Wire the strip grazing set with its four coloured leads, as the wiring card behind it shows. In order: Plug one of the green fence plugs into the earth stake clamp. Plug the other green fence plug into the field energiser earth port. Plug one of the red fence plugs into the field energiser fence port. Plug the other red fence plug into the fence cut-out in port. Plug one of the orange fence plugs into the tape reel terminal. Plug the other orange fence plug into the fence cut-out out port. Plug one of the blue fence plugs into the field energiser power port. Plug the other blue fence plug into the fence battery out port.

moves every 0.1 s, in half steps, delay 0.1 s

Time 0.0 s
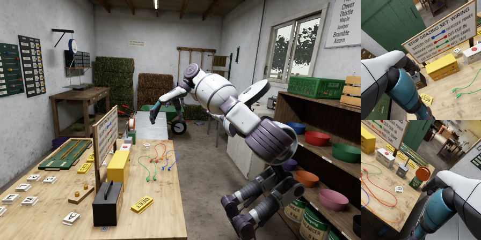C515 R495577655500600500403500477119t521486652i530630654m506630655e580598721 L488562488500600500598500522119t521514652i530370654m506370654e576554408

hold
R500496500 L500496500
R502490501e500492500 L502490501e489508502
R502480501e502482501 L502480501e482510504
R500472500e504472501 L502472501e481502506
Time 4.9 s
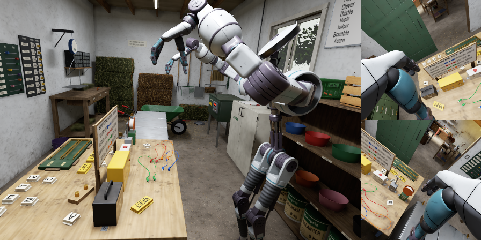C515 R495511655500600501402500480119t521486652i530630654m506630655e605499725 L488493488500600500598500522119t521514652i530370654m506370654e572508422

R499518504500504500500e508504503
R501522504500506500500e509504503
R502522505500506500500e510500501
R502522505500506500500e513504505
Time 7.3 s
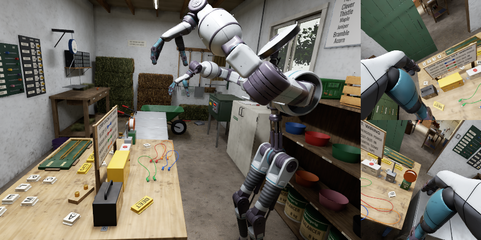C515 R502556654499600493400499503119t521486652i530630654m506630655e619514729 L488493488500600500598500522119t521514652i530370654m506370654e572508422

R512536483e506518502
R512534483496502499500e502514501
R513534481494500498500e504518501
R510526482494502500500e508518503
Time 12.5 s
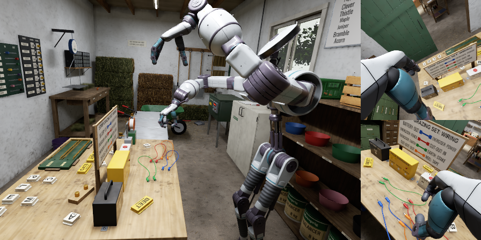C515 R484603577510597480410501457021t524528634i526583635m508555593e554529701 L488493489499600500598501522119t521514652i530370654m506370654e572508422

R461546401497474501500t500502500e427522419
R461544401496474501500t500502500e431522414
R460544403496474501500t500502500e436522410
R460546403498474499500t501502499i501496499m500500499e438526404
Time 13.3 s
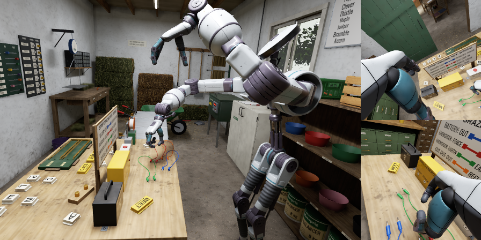C515 R469622536520596483432501427011t524535633i526579635m509555593e525539662 L488493488500600500598500522119t521514652i530370654m506370654e572508422

R462544402498482499500e471550390
R463548406498484499500e478554386
R464550415497486501500e487552394
R471554431497488501500
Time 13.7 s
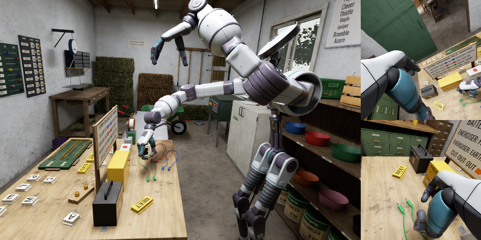C515 R460632516523596485443501418011t524536633i526581635m509555593e519549639 L488493488500600500598500522119t521514652i530370654m506370654e572508422

R484558456500492500500
R491550478499496502500
R494528494
hold
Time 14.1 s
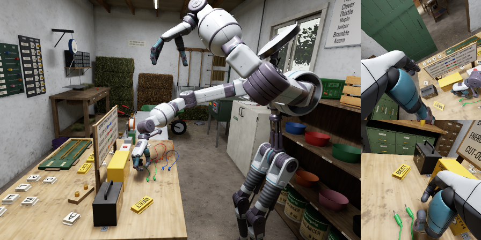C515 R456642505525596486449501414011t524536633i526581635m509555593e519559623 L487493488500600500598500522119t521514652i530370654m506370654e572508422

hold
R499500502
hold
hold
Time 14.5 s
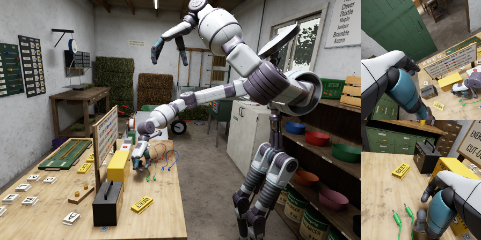C515 R456644505524596486449500414011t524536633i526581635m509555593e519560623 L488493489499600500598501522119t521514652i530370654m506370654e572508422

hold
R499500502
hold
hold
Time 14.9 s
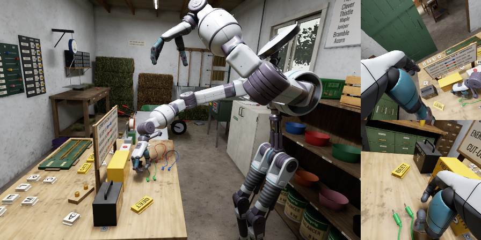C515 R456644505524596486449500414011t524536633i526581635m509555593e519560623 L488493488500600500598500522119t521514652i530370654m506370654e572508422

hold
R511516493500504500500
R522532486502506501500
R529542483501508503500e499502496
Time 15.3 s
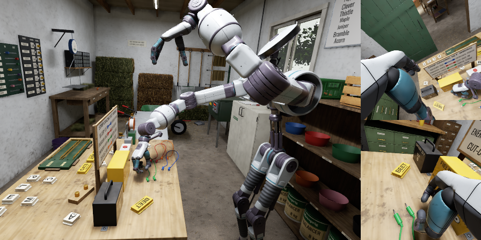C515 R458647504523596486447500415011t524536633i526581635m509555593e519561623 L488493488500600500598500522119t521514652i530370654m506370654e572508422

R527540484501508503500
R519538490501506503500
R510534495
R503526499
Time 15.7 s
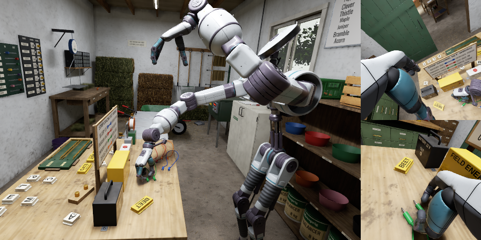C515 R462654502521597486443500418011t524536633i526581635m509555593e519562622 L488493488500600500598500522119t521514652i530370654m506370654e572508422

R500518500
R500510500
hold
R500504500t500499501
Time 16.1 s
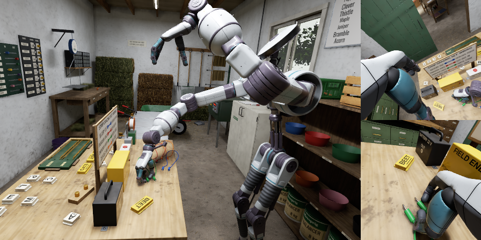C515 R462657502521597485443500418011t524537633i526581635m509555593e520564621 L488493489500600500598500522119t521514652i530370654m506370654e572508422

hold
Ri499500501
Rt500500501i500499501
Rt499504501i500496501
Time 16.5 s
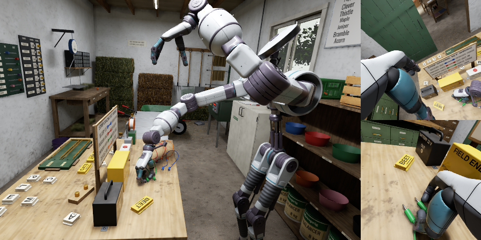C515 R462657502521597485443500418011t524536633i526580635m509555593e520564621 L488493489500600500598500522119t521514652i530370654m506370654e572508422

Ri501495500
Ri501495500
Rt500502500i500495500
Ri500495500
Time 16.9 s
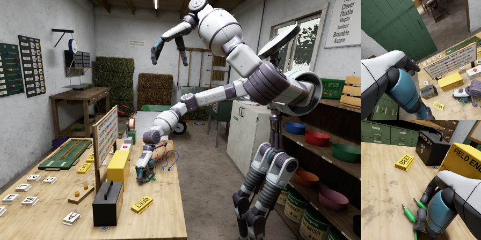C515 R462657502521597485443500418005t524540633i527575635m509555593e520564621 L488493489500600500598500522119t521514652i530370654m506370654e572508422

Rt500502500i499500500
Rt501502499i501496498m499500499
Rt502513494i503487493m500500496
Rt503521489i505479487
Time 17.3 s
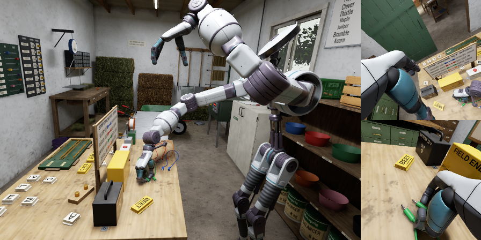C515 R462658502521597485443500418000t525542632i528570634m509555591e520565621 L488493488500600500598500522119t521514652i530370654m506370654e572508422

Rt503523488i504480487m500500496
Ri504479488m500500496
Rt503519492i504483491m500500496
Rt502515494i503486493m500500496
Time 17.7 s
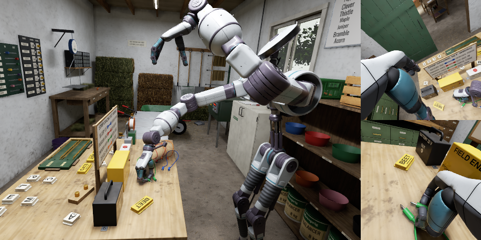C515 R462658502521597485443500418000t524544631i527569634m509555587e520565621 L488493488500600500598500522119t521514652i530370654m506370654e572508422

Rt503517491i504484490m500500496
R500500500t503521488i504480487m500500496
R500492500t504523486i505478485m500500496
R499478502t504522488i505479487m500500496
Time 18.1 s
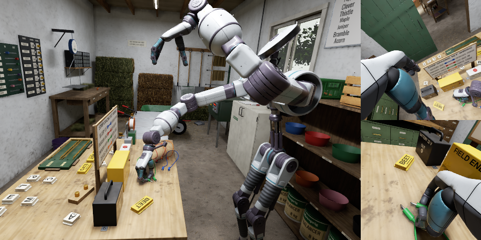C515 R462657502521597485443500418000t524544632i528569634m509555581e520564621 L488493488500600500598500522119t521514652i530370654m506370654e572508422

R499458502500502500500t503518490i503482489m500500497e491468514
R499446508500506500500t503515493i503486492m500501497e488456523
R496456530500518500500t502511495i502489494m500501497e491452543
R493474557501528498500m500501499e496454560
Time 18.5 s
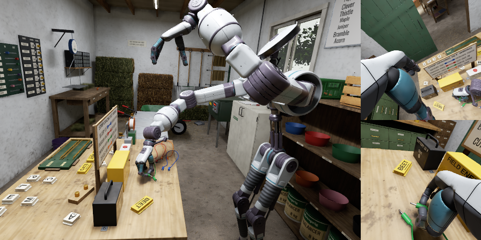C515 R461648503520597485441500419000t524544632i527569635m509556577e518559624 L488493488499600500598500522119t521514652i530370654m506370654e572508422

R491488569498536499500t503514493i503487492e502460566
R491494569498538499500t503517491i503484490m500500502
R494500566501538498500t504519489i503482488
R496502560501538498500t504522488i501480487
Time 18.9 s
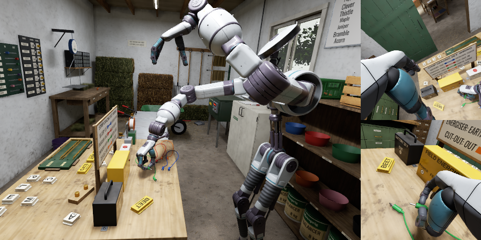C515 R460646517516596479422500437000t524544632i530569635m509556578e519551637 L488493489500600500598500521119t521514652i530370654m506370654e572508422

R493502555500540500500t505524486i503478485
R494500553500540500500
R493498550502540501500
R494500549502538501500e518518534
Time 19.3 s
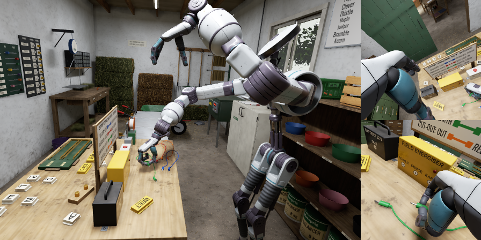C515 R458646528511596475408500461000t524544632i527569635m509556578e523554648 L488493488500600500598500522119t521514652i530370654m506370654e572508422

R496502547500538500500e517516529
R496502547500540500500e516518527
R496500547502540501500e514518522
R497502545502538501500e511518517
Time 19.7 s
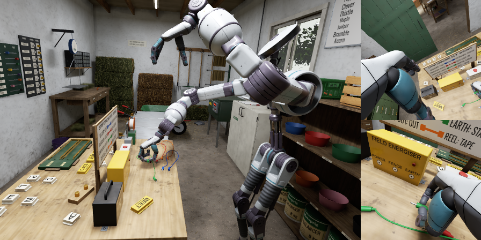C515 R457646538503596473401500489000t524545632i527569635m509556578e527558655 L488493488499600500598500522119t521514652i530370654m506370654e572508422

R495500545500538500500e511514512
R496500543500538500500e510512508
R496502541502538501500e507512505
R498502542503540499500e506512502
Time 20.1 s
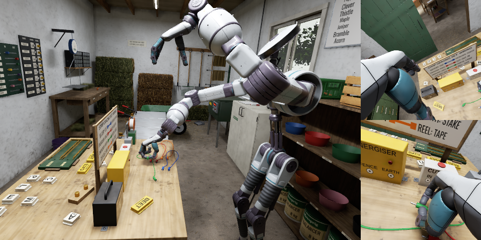C515 R456646549494596474402500520000t524545632i527569635m509556578e530562659 L488493489499600500598501522119t521514652i530370654m506370654e572508422

R497502544503540499500e504512501
R496500543502538501500e503508499
R496502543502538501500e503510497
R496500543501540498500e502510494
